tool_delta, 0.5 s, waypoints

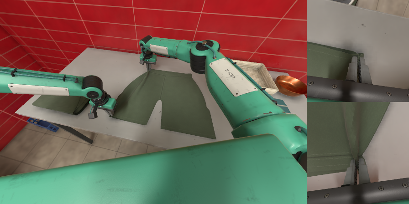R -32 524 686, 3 99 15, -98 0 20, 6. L -235 514 288, 0 100 1, -98 0 20, 4. Base. Head -9 54. Camera 547, 0 82 58, 100 0 0

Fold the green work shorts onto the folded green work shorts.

R497493479500500499498 L499477440500501499496 B500500500 E505499
